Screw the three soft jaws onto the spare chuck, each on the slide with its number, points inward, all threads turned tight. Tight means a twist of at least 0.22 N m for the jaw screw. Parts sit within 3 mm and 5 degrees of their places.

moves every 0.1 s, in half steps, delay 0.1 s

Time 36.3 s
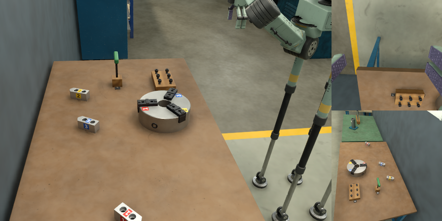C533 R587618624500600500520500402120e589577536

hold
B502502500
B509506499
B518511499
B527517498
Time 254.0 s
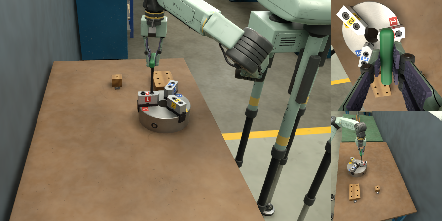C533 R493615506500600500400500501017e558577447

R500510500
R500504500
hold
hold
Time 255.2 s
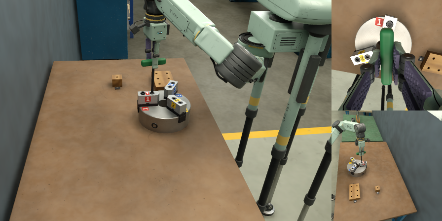C533 R494617505500600500473500596017e552588444

R499502498500620500500e502498501
R499502498500622500500e504496501
R497502497500624500500e498504499
R496502499500622500500e496504499
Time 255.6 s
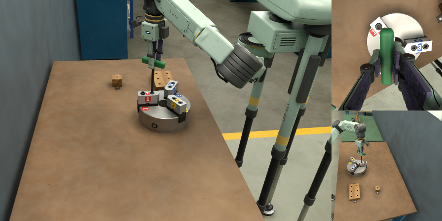C533 R494617505500600500557500582017e552588444

R496502499499620502500e499498502
R498502499499622502500e502498501
R498502499499622502500e502498501
R498502501500626500500e496502501
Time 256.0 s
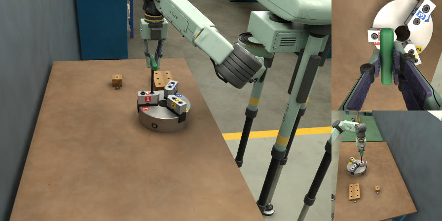C533 R493617505500600500600500508017e552588444

R498502501500622500500e498500501
R498502501500622500500e498500501
R498502501500622500500e500498500
R498502501499622502500e496504501
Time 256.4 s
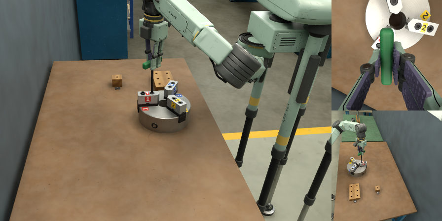C533 R493617505501600500569500428017e551588444

R499502504499622502500e498502499
R499502504499626502500e500500500
R499502502500626500500e492510500
R499500502502614501500
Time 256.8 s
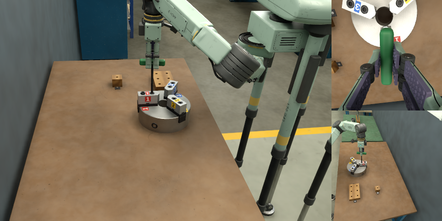C533 R493617506500600500488500401017e551588444

R500494500502564501500
R500488500501504502500
R500486500499444502500e524462505
R500492500499406502500e539444508
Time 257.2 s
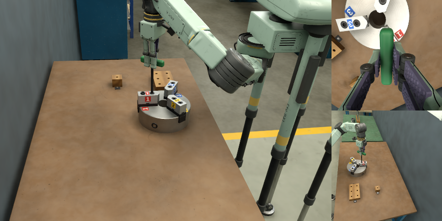C533 R493616506500600500458500409017e548592444

R499498498500386500500e536452506
R499500498502382501500
R499500498502384501500e529464509
R501500498500382500500e517480505
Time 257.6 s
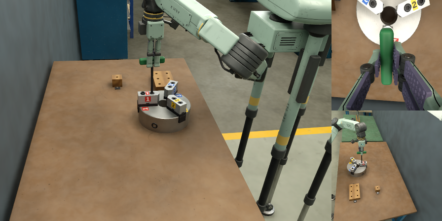C533 R493615505500600500536500407017e555582446

R502498499500380500500e508492502
R501498498500384500500e502500499
R502500499500382500500e499506498
R502500499500382500500e502500499
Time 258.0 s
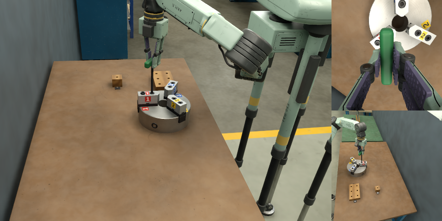C533 R493615505500600500594500465017e557579446

R502500499500380500500e504498499
R502498501500382500500e502498501
R502500501500382500500e501502498
R502500501500384500500e499504498
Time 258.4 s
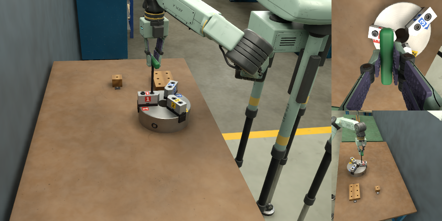C533 R493615505500600500588500547017e558579446

R502500501500382500500e504496501
R501500502500382500500e504496501
R501500502500382500500e500500500
R501500502500384500500e494508498
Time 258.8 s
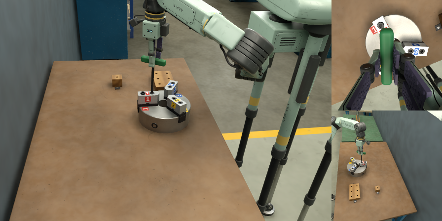C533 R494615505500600500523500597017e558578446

R500500500500382500500e498502499
R499498502500384500500e499498502
R499498502500382500500e501494502
R499500502500382500500e499498502
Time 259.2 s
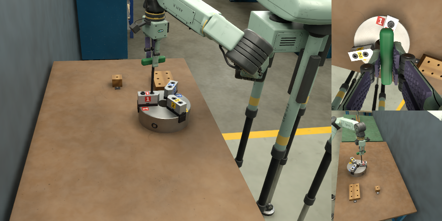C533 R494615506500600500443500582017e558579446

R499500502500380500500e499498502
R499500502500388500500e494504500
R498498501500410500500e499496502
R498500499500444500500
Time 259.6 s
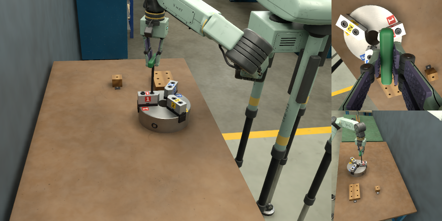C533 R494615506500600500401500515017e557579447

R500508500500472500500
R502512501500490500500
R500510500
hold
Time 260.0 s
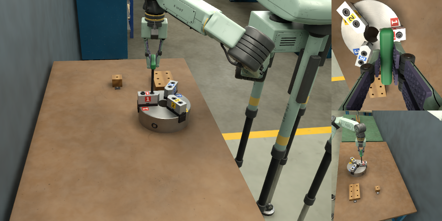C533 R493617506500600500400500496017e559577447

hold
R500502500500550500500
R500502500500598500500
R501502498500622500500e453570482
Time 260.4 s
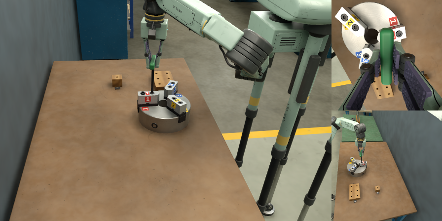C533 R494617506500600500402500519017e558579446

R501502498502624501500e472548488
R501502498502626501500e493516496
R501502498500624500500e501504498
R501502498500624500500e498504499
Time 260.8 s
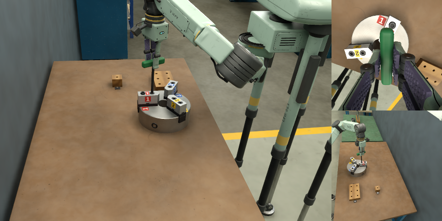C533 R494617505500600500452500588017e552588444

R499502498500622500500e500502500
R499502498500624500500e502500499
R499502498500624500500e504496499
R499502498499626502500e498502499
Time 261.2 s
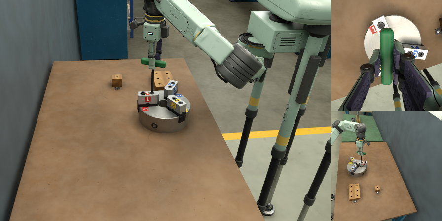C533 R494617505500600500537500593017e552588444

R497502497499624502500e498504499
R496502499500622500500e502498501
R496502499500624500500e501496502
R498502501499624502500e496506499
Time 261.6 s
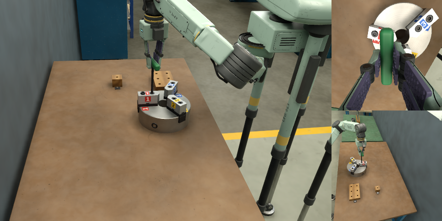C533 R493617505501600500596499529017e552588444

R498502501499622502500e494508498
R498502501499624502500e499496502
R498502501500624500500e501494502
R498502501500624500500e496504501
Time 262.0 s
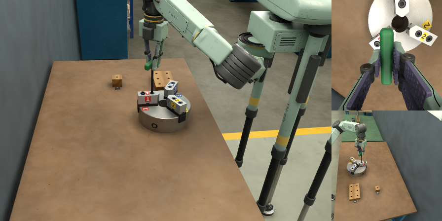C533 R493617505500600500584500445017e551588444

R498502501499624502500e496504501
R499502502499624502500e502498501
R499502502499622502500e502496501
R499502502500624500500e492510500
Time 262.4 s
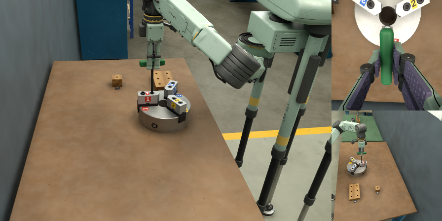C533 R493617505500600500511500401017e551588444

R499500502500614500500
R499494502
R499488502501506502500
R500486500501446502500e524462505
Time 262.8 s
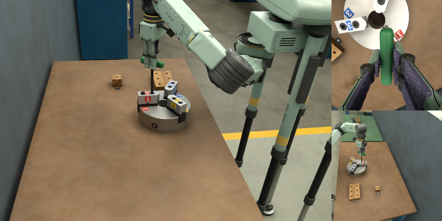C533 R493617506501600500452500412017e548592444

R500492500499406502500e539444508
R499498498500386500500e535452508
R499500498502382501500
R501500496502380501500e525472505
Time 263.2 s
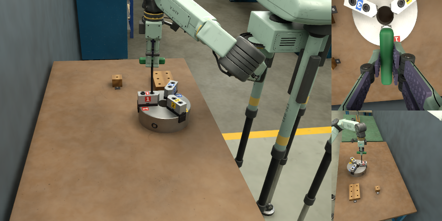C533 R493616505500600500516500401017e553584445

R501498496500384500500e515480505
R501500498500382500500e510488503
R500500500500382500500e504496501
R502500499500382500500e499506498
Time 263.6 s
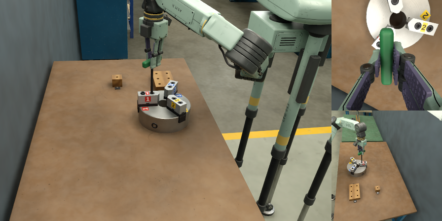C533 R493616505500600500584500446017e557579446

R502498499500384500500e502500499
R502498499500384500500e504498499
R502500501500384500500e502500499
R502500501500380500500e501502498
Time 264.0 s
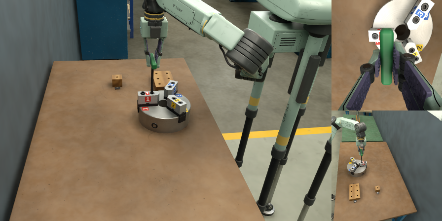C533 R493616505500600500596500526017e558579446

R502500501500380500500e499504498
R504500501500380500500e499506498
R501500502500382500500e502498501
R501500502500384500500e501496502
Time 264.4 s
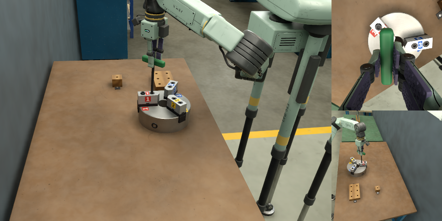C533 R494616505500600500544500590017e558579446

R499498502500382500500e498502499
R499498502500382500500e500500500
R499500502500380500500e499498502
R499500502500380500500e498500499
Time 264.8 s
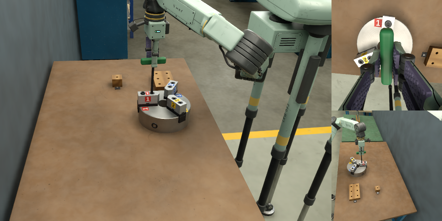C533 R494616505500600500462500593017e558579446

R499500502500382500500e496502499
R499500502500384500500e499496502
R499500502500388500500e498500501
R500498500500412500500
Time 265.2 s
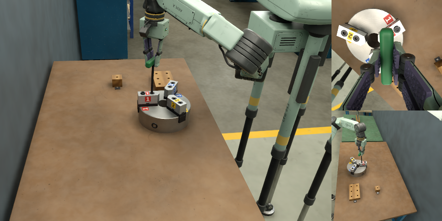C533 R494616506500600500405500533017e557579446

R498500499500444500500e509488505
R500506500500472500500
R499512502
R500510500
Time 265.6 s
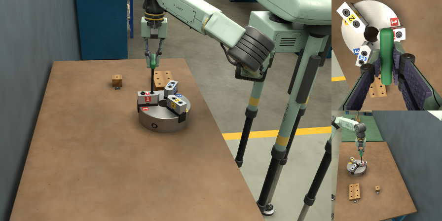C533 R493616506500600500400500497017e559577447

hold
hold
R500502500500550500500
R500502500500600500500
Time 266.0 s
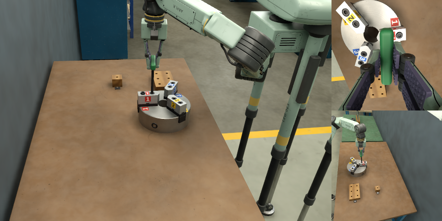C533 R493617506500600500400500499017e559577447

R501502498500624500500
R501502498502624501500e472548488
R501502498502624501500e485526494
R501502498500626500500e491518495
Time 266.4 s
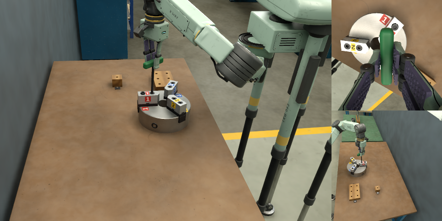C533 R494617505500600500434500575017e552587444

R501502498500626500500e497508497
R499502498500624500500e504498499
R499502498500626500500e502498501
R499502498500624500500e500502500
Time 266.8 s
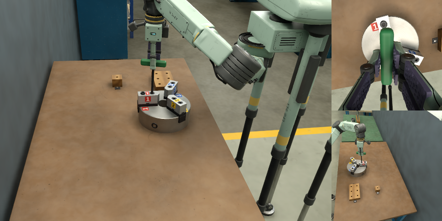C533 R494617505500600500518500598017e551589444

R498502499500626500500e502498501
R498502499500626500500e502496501
R496502499499624502500e502498501
R496502499500624500500e502496501
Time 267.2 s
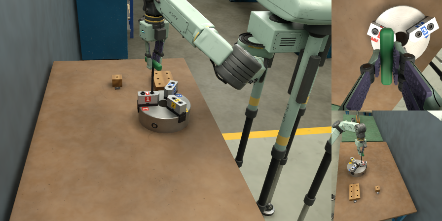C533 R494618505500600500588500547017e551589444

R496502499500624500500e498502499
R498502501500626500500e498502499
R498502501499626502500e502498501
R498502501499620502500e502498501
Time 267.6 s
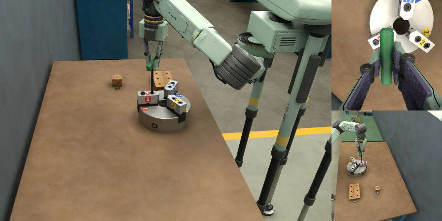C533 R493618505500600500592500460017e551589444

R498502501500588500500e502496501
R498502501500558500500
R499502502499542502500e496506499
R499502502499536502500e502498499
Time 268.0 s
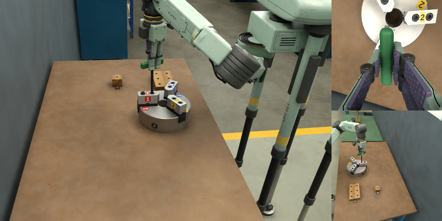C533 R493618505501600500555500416017e551589444

R498502499500532500500e510488501
R498502501500530500500
hold
R498500501499510502500
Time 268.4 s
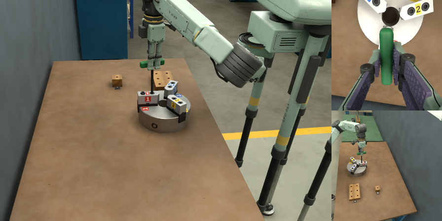C533 R493618505500600500537500407017e552588444

hold
hold
R498488501499494502500
R498478501500480500500
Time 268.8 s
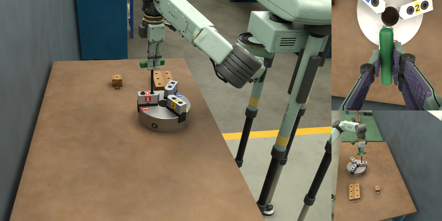C533 R493618505500600500536500407017e551588444

R499472502499440502500e525452514
R500474500499400502500e540434518
R498490499500380500500e530456513
R494498498502376501500e505490504
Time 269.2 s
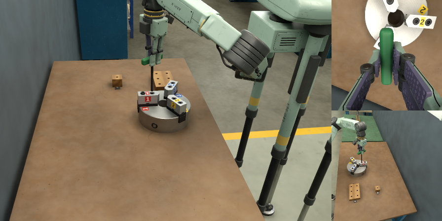C533 R493613505500600500577500436017e556580447

R492500500502378501500e492506500
R490500499500376500500e490508499
R488500499500376500500e494496505
R488500499500376500500e496494505
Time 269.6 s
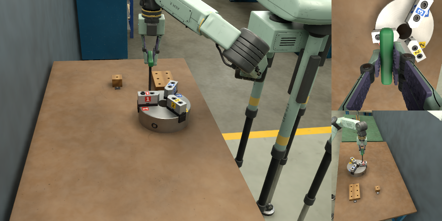C533 R491614505500600500598500519017e555579447

R488498499500378500500e491500503
R488500499500378500500e485508502
R486500498500376500500e489504503
R486500498500376500500e493500504
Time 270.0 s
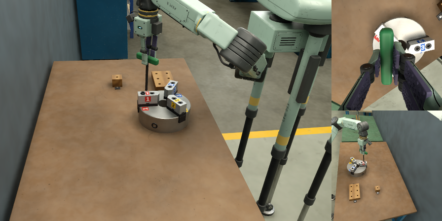C533 R488613505500600500548499588017e554579448

R488498499500376500500e494496507
R489498501500378500500e493498504
R492500500500376500500e489504501
R494500500500376500500e495500503
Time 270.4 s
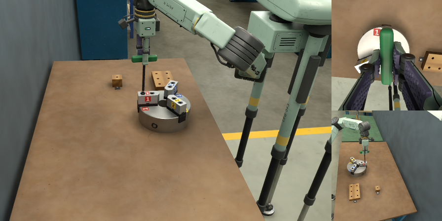C533 R486613505500600501462499593017e552578449

R496500499500374500500e501494504
R498500499500376500500e499498502
R500502500500376500500e500498500
R500506500500384500500e504496501
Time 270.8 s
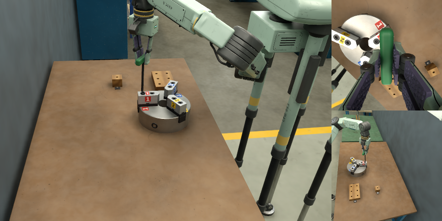C533 R485613504500600500404500529017e552578449

R500506500500424500500
R500502500500470500500
hold
hold
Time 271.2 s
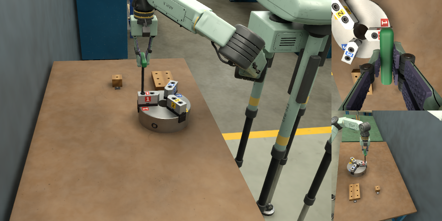C533 R485614504500600500401500485017e553577449

R502506501
R502512501
R502512501
hold
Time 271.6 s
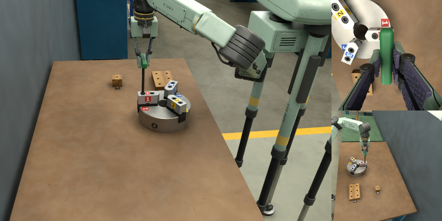C533 R485616504500600500401500485017e553577449

hold
hold
R500502500500548500500e482530490
R500502500500598500500
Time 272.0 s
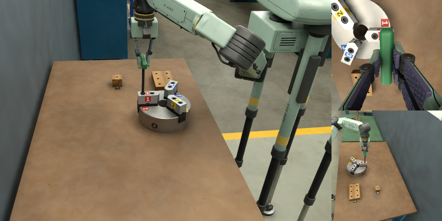C533 R485616504500600500401500487017e553578449

R501502498500624500500
R501502498500626500500e474542490
R501502498500628500500e485526494
R501502498500628500500e497510497
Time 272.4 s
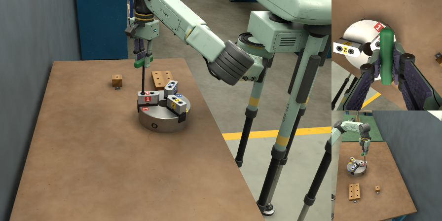C533 R485616504500600500426500567017e547587446

R501502498500624500500e504500499
R499502498500624500500e502500499
R499502498500624500500e499506498
R499502498500624500500e502500499
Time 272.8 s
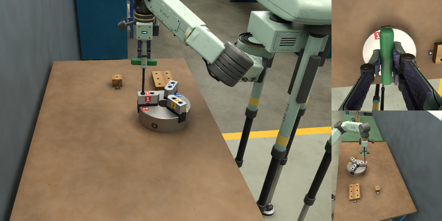C533 R486616504500600500507500600017e547588446

R499502498500624500500e504498499
R497502497500626500500e500500500
R496502499500626500500e500500500
R496502499500626500500e502496501
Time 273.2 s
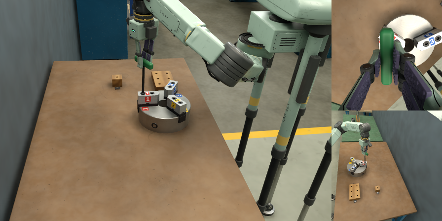C533 R485616503501600500581499558017e547588446

R498502501499626502500e498502499
R498502501499626502500e498504499
R498502501500626500500e502498501
R498502501500624500500e500500500
